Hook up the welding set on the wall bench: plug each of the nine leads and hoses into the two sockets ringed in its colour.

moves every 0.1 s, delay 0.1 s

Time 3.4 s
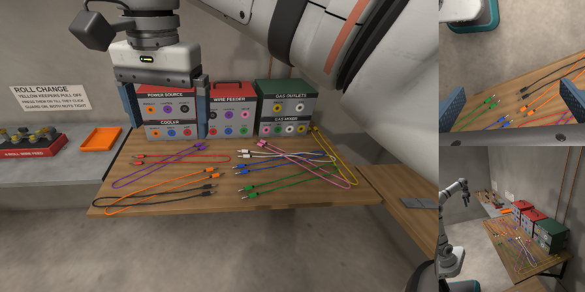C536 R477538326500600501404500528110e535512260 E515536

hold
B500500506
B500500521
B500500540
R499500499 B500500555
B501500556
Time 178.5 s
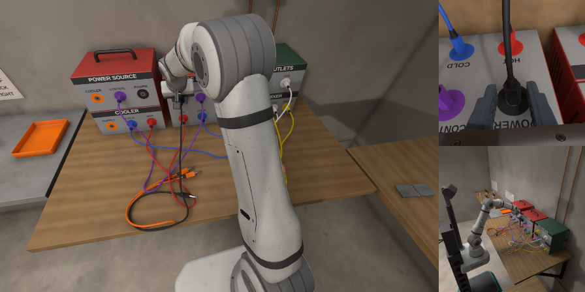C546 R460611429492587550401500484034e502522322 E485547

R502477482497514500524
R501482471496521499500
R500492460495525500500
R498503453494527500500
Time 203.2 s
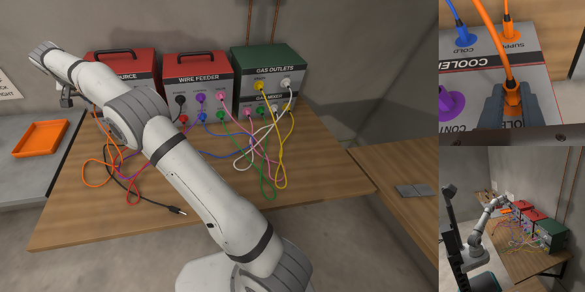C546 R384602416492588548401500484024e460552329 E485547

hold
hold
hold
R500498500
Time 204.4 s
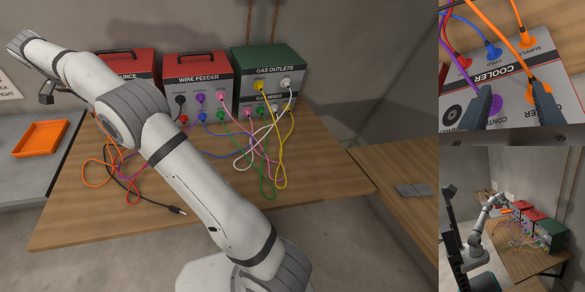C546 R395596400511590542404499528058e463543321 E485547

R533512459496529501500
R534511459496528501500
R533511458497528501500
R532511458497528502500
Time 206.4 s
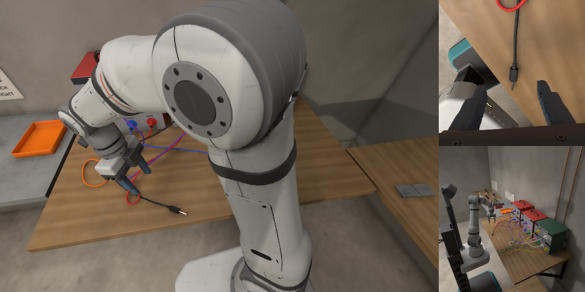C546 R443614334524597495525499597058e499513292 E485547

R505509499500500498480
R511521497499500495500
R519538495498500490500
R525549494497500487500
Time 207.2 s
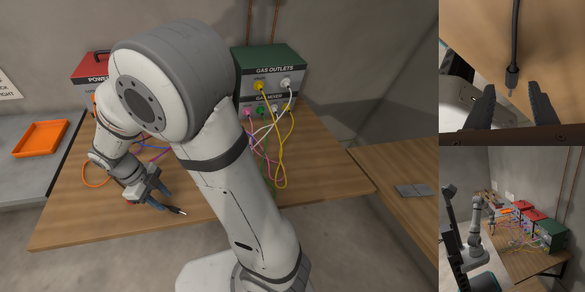C546 R459643330547587489525499597038e484520302 E485547

R512521497499500497500
R508514498
R503507499
hold
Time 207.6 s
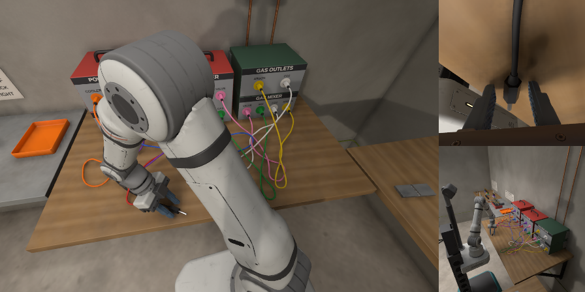C546 R462648329549587488525499597038e481523304 E485547

hold
hold
R500499499500500500462
hold
R501500500
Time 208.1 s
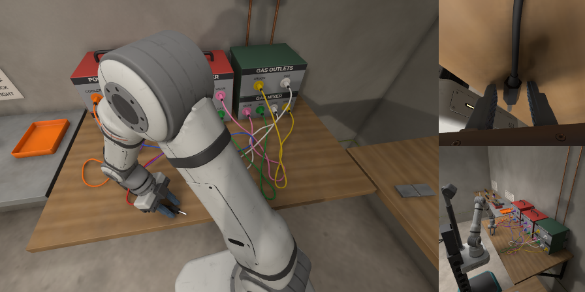C546 R462648329549587488525499597021e481523304 E485547

hold
hold
R500500500
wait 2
R498494500500499500500
R496486501500496500500
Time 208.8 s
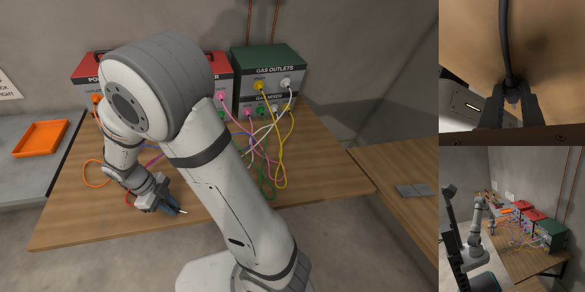C546 R462648329549587488525499597018e481522304 E485547

R493473503500490500500
R493462504500483501500
R494452505500476501500
R497447506500472500500
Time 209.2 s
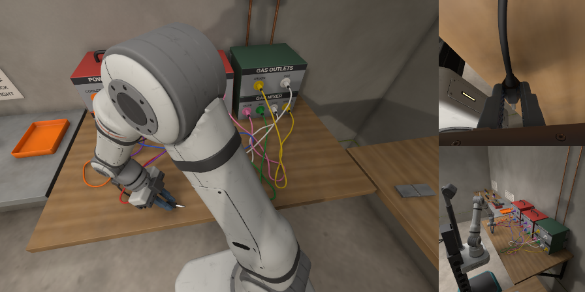C546 R459636330549587496508500600018e488517297 E485547

R495451515500470500500
R491460526500470500500
R484473540500470500500
R480482550500470500500
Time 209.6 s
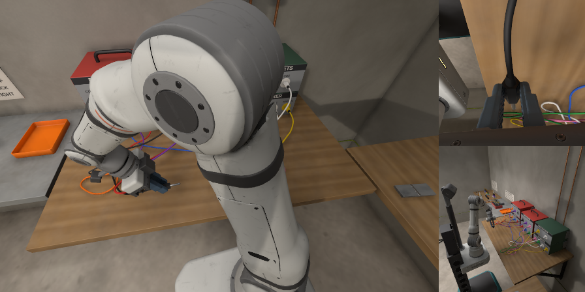C546 R455617340545587519463500593018e497513291 E485547

R477487556500470500500
R477488557500470501500
R476488557501470501500
R476488556501470501500
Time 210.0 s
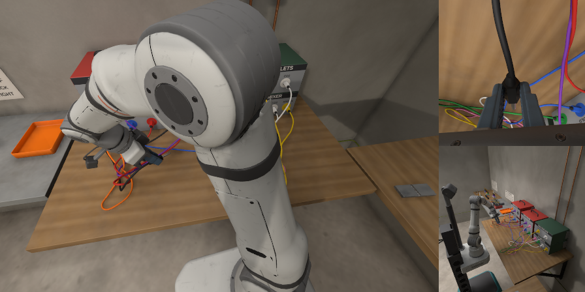C546 R448612360536587533432500574018e495515296 E485547

R475489556500470501500
R475488556500470501500
R476488556500470501500
R475488555500470500500
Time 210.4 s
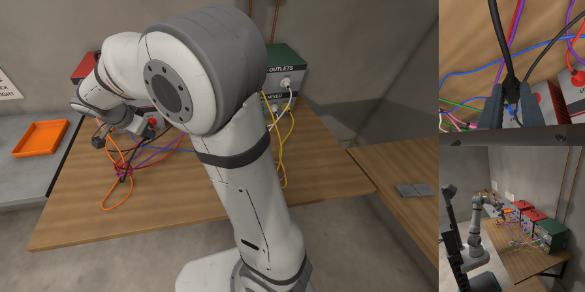C546 R439607382520587544408500540018e493517302 E485547

R476489554500470500500
R476490553500470501500
R481492547500473501500
R486495540500477501500
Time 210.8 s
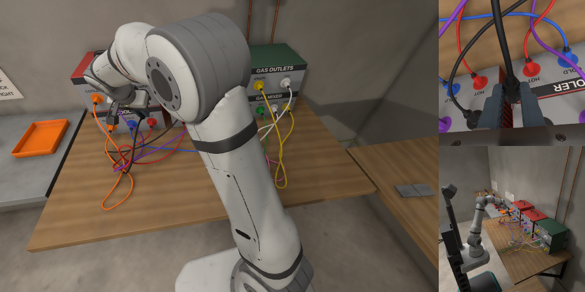C546 R430603403501588548400501500018e491521312 E485547

R491498528501485501500
R495499518501493501500
R498500508500498500500
hold
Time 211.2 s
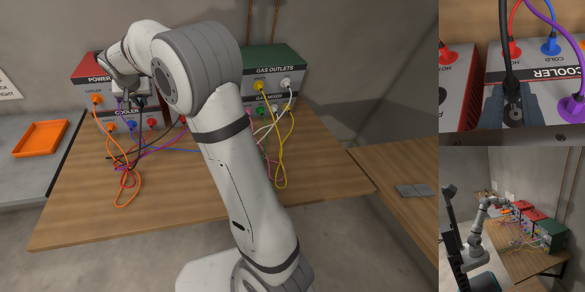C546 R427602414492588548402500482018e490524317 E485547

hold
hold
R499499506
R498500513
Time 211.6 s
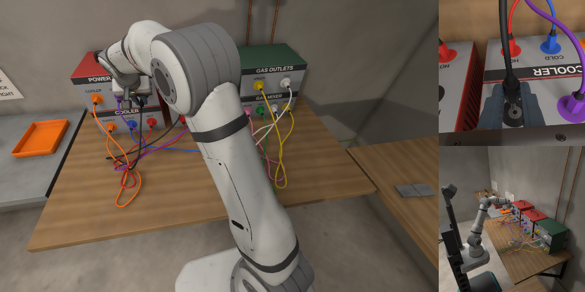C546 R427602415492588547402500482018e489524318 E485547

R497500518
R497500517
R497499518
R497499518
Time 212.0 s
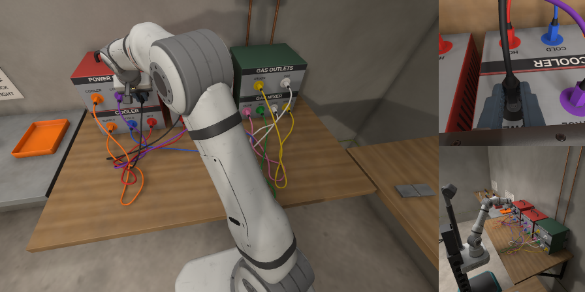C546 R426602422492588547402500482018e487528323 E485547

R497499519
R497500520
R498500517
hold
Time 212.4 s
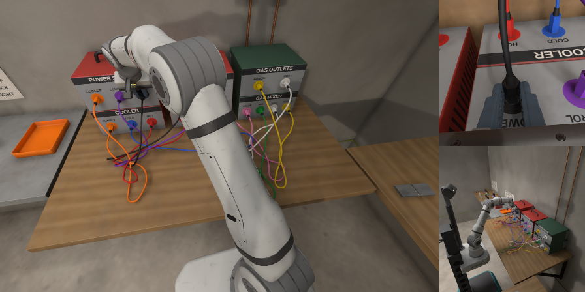C546 R425602426492589545401500483018e485531328 E485547

hold
R500500505
R501499499
R501499498
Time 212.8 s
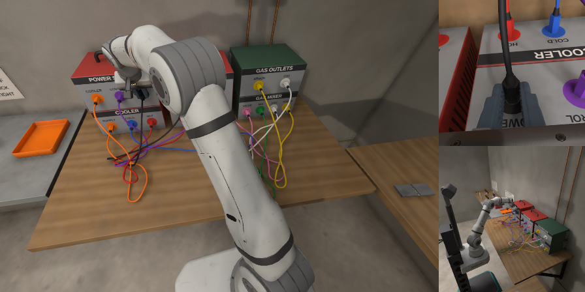C546 R425602425492588546402500483018e486530325 E485547

R501499498
hold
hold
R500499499500500500500
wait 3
R500499499500500500516
hold
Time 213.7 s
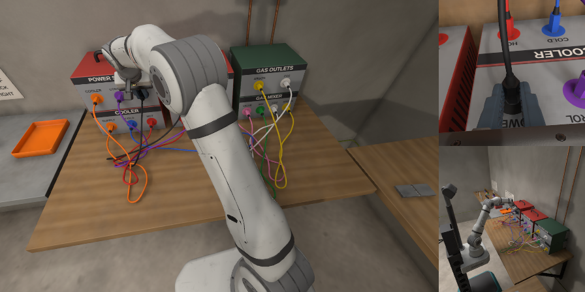C546 R425602425492588547402500483018e486530325 E485547

hold
hold
hold
hold
R501497499
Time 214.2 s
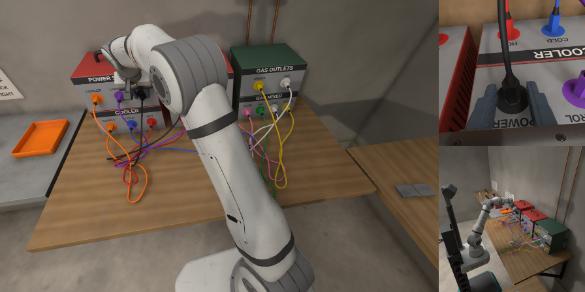C546 R425602425492588547402500483034e486530325 E485547

R502491497
R503481492499501500500
R504469485498502499500
R506460476498504499540
